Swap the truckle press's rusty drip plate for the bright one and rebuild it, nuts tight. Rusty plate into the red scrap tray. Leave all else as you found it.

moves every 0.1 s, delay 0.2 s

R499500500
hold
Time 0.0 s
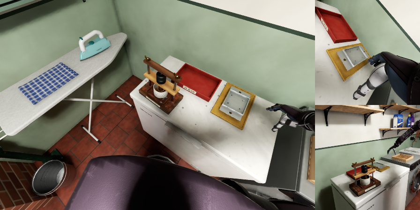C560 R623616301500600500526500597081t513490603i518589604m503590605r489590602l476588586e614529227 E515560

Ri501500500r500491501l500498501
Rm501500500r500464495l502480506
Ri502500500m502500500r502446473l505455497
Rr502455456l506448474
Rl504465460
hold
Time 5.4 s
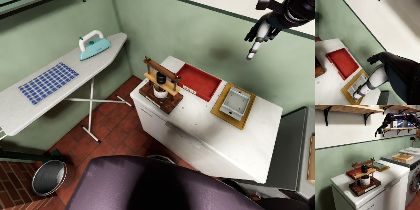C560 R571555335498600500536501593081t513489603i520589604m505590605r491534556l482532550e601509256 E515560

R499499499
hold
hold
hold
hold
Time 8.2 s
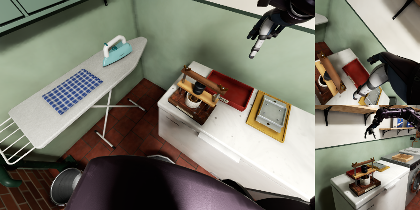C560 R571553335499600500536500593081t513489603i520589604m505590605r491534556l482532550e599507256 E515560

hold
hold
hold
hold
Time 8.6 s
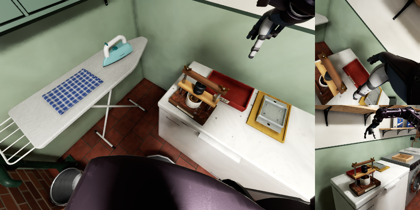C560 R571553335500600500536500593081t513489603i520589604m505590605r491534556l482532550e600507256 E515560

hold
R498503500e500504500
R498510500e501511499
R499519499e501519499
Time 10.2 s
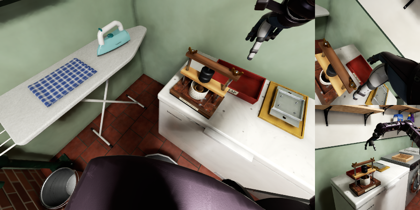C560 R571555335500600500536500593081t513489603i520589604m505590605r491534556l482532550e600507256 E515560

hold
hold
hold
hold
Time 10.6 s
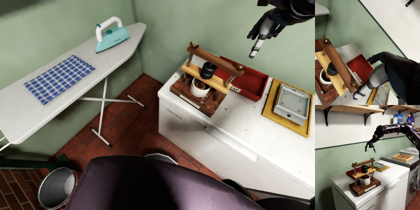C560 R571553334500600500536500593081t513489603i520589604m505590605r491534556l482532550e600507256 E515560

R500511500t500503501i500496501m500496500
R500521500t500512501i500485501m500488500
R500526499m500488500
R500522499t500513500i500489500m500488500
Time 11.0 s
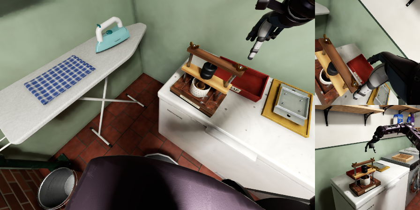C560 R571556335500600500536500593081t513491604i520587605m505588605r491534556l482532550e600508256 E515560

R500514499t500510500i500491500m500488500
Rt500506500i500495500m500495500
Rt500506500i500496500m500495500
Rt500506500
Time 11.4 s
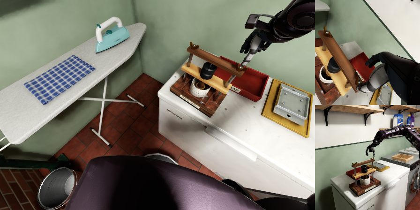C560 R572563334500600500536500593053t513506605i520571606m505572605r491534556l482532550e602511257 E515560

Rt501520497i500492499m500491498r500500498l501501498
Rt500507499i500496499m500496499r500500499l500501499
Rt500497500i500501500m500499500r501500500
Ri500504500m500503501r500500501l500500501
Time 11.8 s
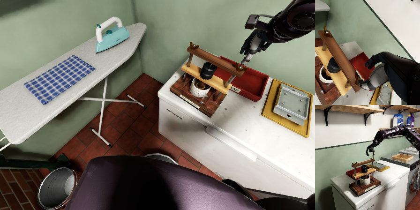C560 R572563334500600500536500593035t513518604i520565605m505566604r491534555l482533550e602512257 E515560

hold
R499504500
R499512500
R500518500500501500500
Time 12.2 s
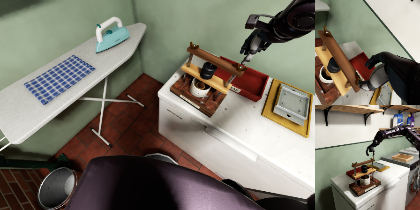C560 R572563334500600500536500593043t513512604i520568605m505567605r492534555l482533550e602512257 E515560

R500519500e501505503
R503515498e503506500
R507508496e507508494
R512502496e509511492
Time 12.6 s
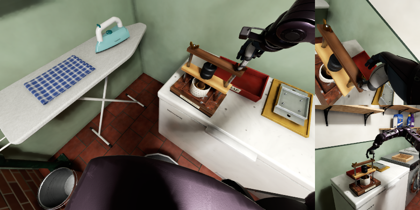C560 R572570334500600500537500593044t513511604i520568605m505568605r492534555l482533550e603514258 E515560

R514499499e508511493
R513499505e505509497
R510499510
R506499513
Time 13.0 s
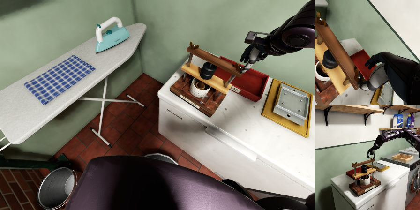C560 R578571334499600500537500593046t514509604i520568605m505568605r492534555l482533550e606518256 E515560

R501500515t498504500
R496500515t498506500
R491500514t499507500
R487500510t501508500
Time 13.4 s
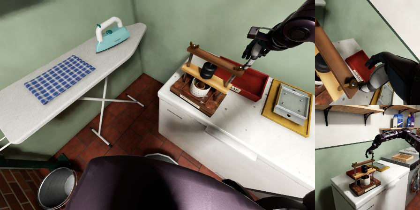C560 R579571339499600500537500593049t512506604i520568605m505568605r492534555l482533550e605518258 E515560

R484499506t503507500
R484499500t504506500
R484499495t505504500
R486499490t505501500
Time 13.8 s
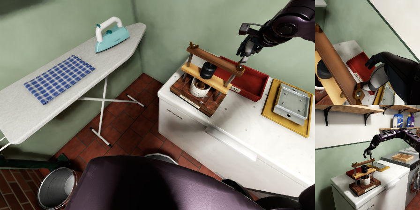C560 R575571342500600500537500593042t509513604i520568605m505568605r492534555l482533550e602517263 E515560

R490499486t506498500
R495500483t505495501
R501500483t503493501
R506500485t501492501e507500486
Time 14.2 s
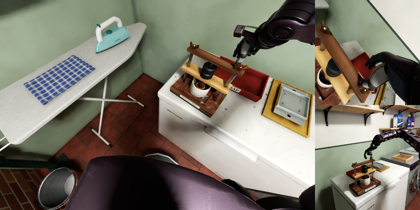C560 R571571338500600500537500593037t514518604i520568605m505568605r492534555l482533550e602516262 E515560

R511500489t499492500
R513499494t497493500
R514500499t495494500
R514499504t494496500
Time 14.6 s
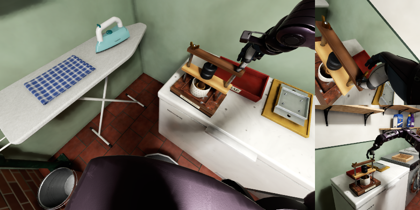C560 R574571334500600500537500593043t518512605i520568605m505568605r492534555l482533550e605517257 E515560

R512500509t493499500
R507499513t493502499
R502500516t494505499
R496499516t496507500
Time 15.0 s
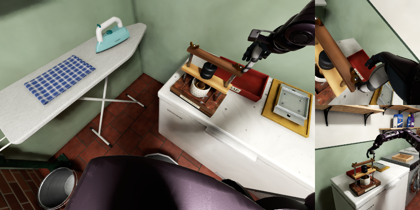C560 R579571336499600500537500593051t514504605i520568605m505568605r492534555l482533550e606519256 E515560

R491499514t498509500
R487499510t501509500
R485499506t503509500
R484499500t505507500
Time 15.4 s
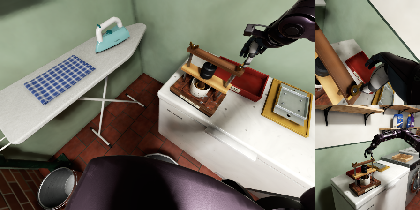C560 R578571341500600500537501593048t507507604i520568605m505568605r492534555l482533550e604518261 E515560

R484500495t506506501e496494502
R486500491t507504501
R489500487t508501501
R494500485t509498501
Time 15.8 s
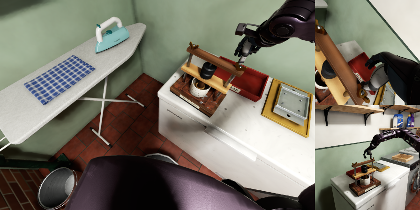C560 R573571341500600500537500593040t507515604i520568605m505568605r492534555l482533550e601517263 E515560

R499500483t509493501
R504500484t506490501
R509500487t502489501
R513500492t498489500
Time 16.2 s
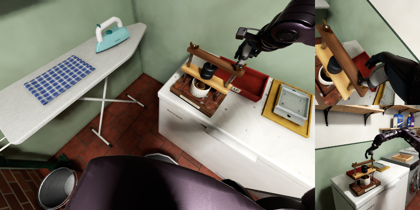C560 R572571336500600500537500593035t517520604i520568605m505568605r492534555l482533550e603516260 E515560

R515500498t496491500
R514500503t494494500
R512500508t493497500
R508500512t492501500
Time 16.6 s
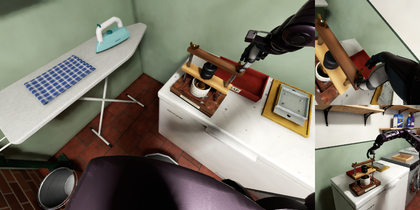C560 R577571334499600500537500593048t520507605i520568605m505568605r492534555l482533550e606518256 E515560

R503500515t491505499
R499500513t493508499
R498500508t495510500
Rt499510500
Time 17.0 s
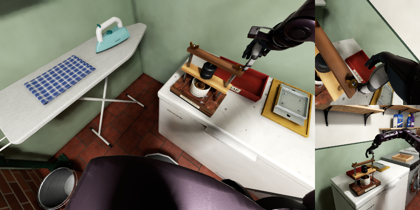C560 R579571339499600500537501593053t512502604i520568605m505568605r492534555l482533550e605519258 E515560

Rt501510500
Rt503508500
Rt504507500
R495499504t505505500e496495503
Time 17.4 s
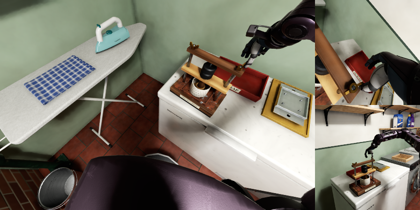C560 R579571340500600500537500593045t508510604i520568605m505568605r492534555l482533550e605519259 E515560

R491499507
R486499508t505502500
R484500504t505500501
R484500498t505499501
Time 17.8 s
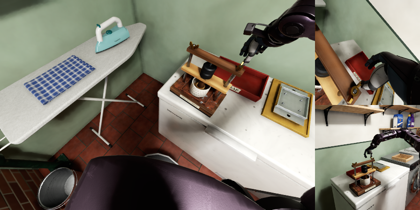C560 R577570342500600500537500593040t510515604i520568605m505568605r492534555l482533550e603517261 E515560

R485499493t505498501
R488499489t505497501
R491499486t504495500
R497500485t503494500
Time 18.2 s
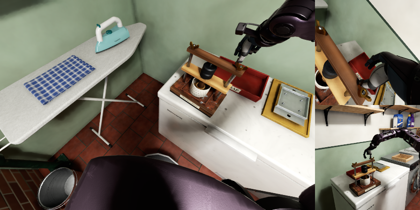C560 R572570341500600500537500593039t513516604i520568605m505568605r492534555l482533550e601516263 E515560

R502500485t501493500
R507500486t499493500
R511499489t497493500
R513499495t496495500
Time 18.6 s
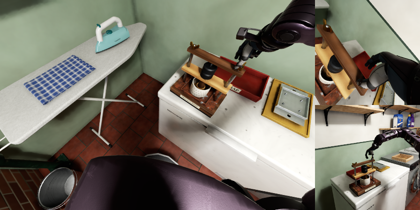C560 R572570335500600500537500593042t517513605i520568605m505568605r492534555l482533550e603516259 E515560

R514499500t495496500
R513500506t494498500
R511500510t493501500
R506499513e496497507
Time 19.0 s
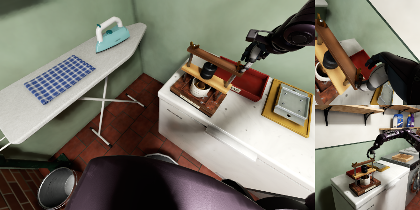C560 R577570334500600500537500593049t517506605i520568605m505568605r492534555l482533550e606518256 E515560

R501499515t495506499
R495499515t497507499
R490500514t499509499
R487499509t501509500
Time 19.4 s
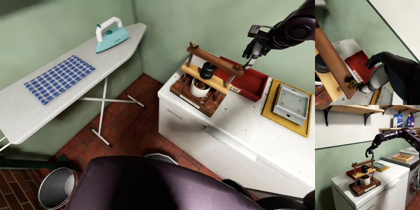C560 R579570339500600500537501593050t510505604i520568605m505568605r492534555l482533550e605518258 E515560

R485499505t504508500
R484499499t505506501
R483500494t507505501
R486500490t507503501
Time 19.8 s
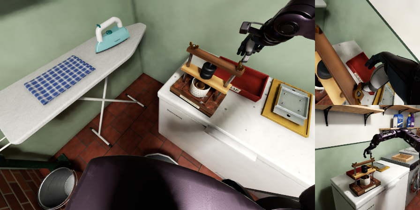C560 R575570342500600500537500593043t507512603i520568605m505568605r492534555l482533550e602517263 E515560

R490500487t508501501
R495500485t508497501
R500500483t508493501
R505501484t506489501
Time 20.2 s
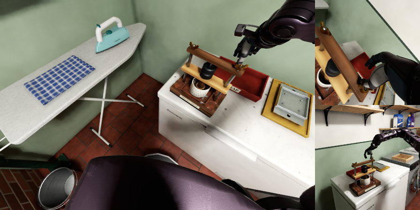C560 R571570338500600500537500593034t511521604i520568605m505568605r492534555l482533550e602516262 E515560

R510500487t502488500e507502486
R514500493t498489500
R515500499t495492500
R514500499t494495500
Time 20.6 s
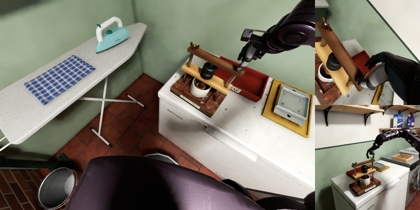C560 R574570334500600500537500593043t520512605i520568605m505568605r492534555l482533550e605517257 E515560

R511500496t493498500
R502500494t492502500
R490500495t493504500
R481500496t497505500
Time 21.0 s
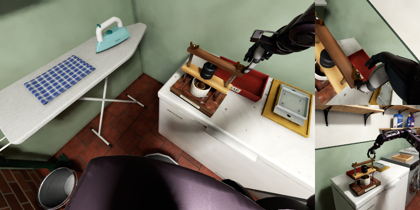C560 R579570333500600500537500593050t515505604i520568605m505568605r492534555l482533550e607518254 E515560

R479500496t500504500
R485501497t502503500
hold
hold
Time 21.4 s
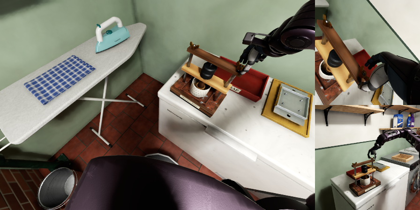C560 R573570331500600500537500593045t511510605i520568605m505568605r492534555l482533550e606517255 E515560

hold
Rt500505500i500495500m500495500
hold
Rt500505500m500495500
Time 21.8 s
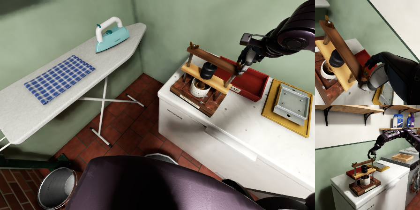C560 R572571331500600500537500593044t513511605i520568605m505567605r492534555l482533550e605517256 E515560

Rt500504500i500496500m500495500
Rt500504500i500496500m500495500
Rt500504500i500496500m500495500
Rt500504500i500496500m500495500
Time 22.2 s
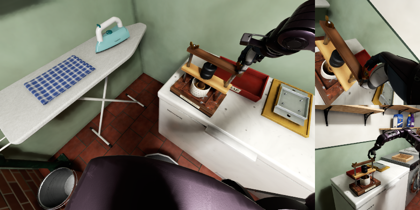C560 R572571331500600500537500593032t513516605i520562605m505561605r492534555l482533550e605517256 E515560

Rt500504500i500496500m500495500
Rt500504500i500496500m500495500
Rt500505500i500496500m500495500
Rt500505500i500496500m500495500
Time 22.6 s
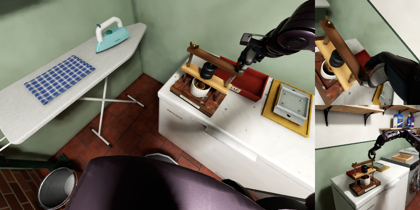C560 R572571331500600500537500593022t513521605i520557605m505555605r492534555l482533550e605517256 E515560

Rt500505500i500496500m500495500
Rt500505500i500496500m500495500
Rt500500499i500496501m500500499
Ri500496500m500501499
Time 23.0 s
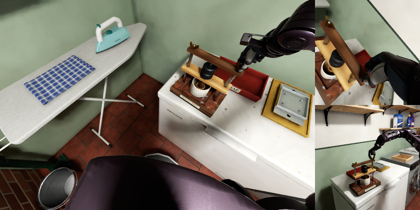C560 R572571331500600500537500593014t513525605i520552605m505550606r492534555l482533550e605517256 E515560

Ri500497500
Rt500508499i500499499m500495499
Rt501513497i499497498m500493498r500500497l500500498
R498499499500494499500l501500498
R498499500500480499500i499496498e507506489
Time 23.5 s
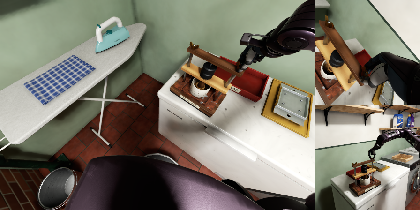C560 R572571331500600500537500593013t513524604i520550606m505550605r492534555l482533550e605517256 E515560

R499499500500467500500r500500498l501500498
R499499500500461500500r500500498
R499498500501465500500t499510497r500500498l500500498
R499497500501479500500
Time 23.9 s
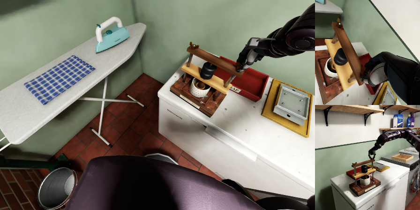C560 R572571331500600500507500600011t514527604i520550605m505549605r492534552l483533547e609521251 E515560

R499494500r500500498l500500498
R498489500t500508498i500497499r500500498e498493498
R498485500t500507499i500497500m500496499l500501498
R499482500r500501499
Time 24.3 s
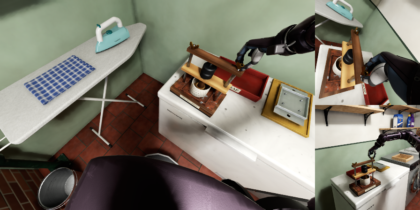C560 R572570331500600500482500598011t513527604i520550605m505549605r492534551l482533546e610523250 E515560

R499484499m499495498
R499490499
hold
hold
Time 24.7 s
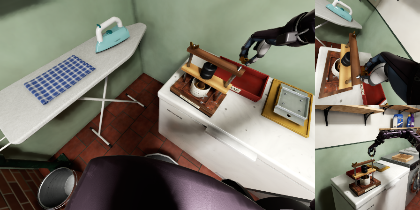C560 R572563331500600500482500598011t513526605i520550605m506550606r492534549l482534544e609520249 E515560

hold
hold
R504493500500502500500
R511488501500505500500
R525496501500507500500
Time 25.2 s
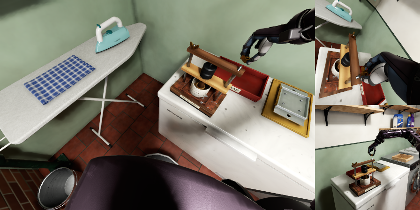C560 R572562331500600500482500598010t513526605i520550606m505549605r492534549l482534544e609520249 E515560

R536511500500509500500
R541527499499510500500
R539537499500511500500e508517490
R532545499500510499500e508522492
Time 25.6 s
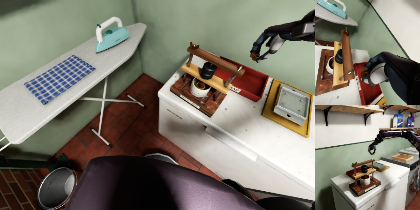C560 R582562331500600500491500600010t513526605i520550606m505549605r492534549l482534544e611522246 E515560

R526550499500510499500e507525496
R519553500500510499500t501509498i499496499r500501500
R515554502500509500500t501507498i499497499
R511554503500508500500t501508498
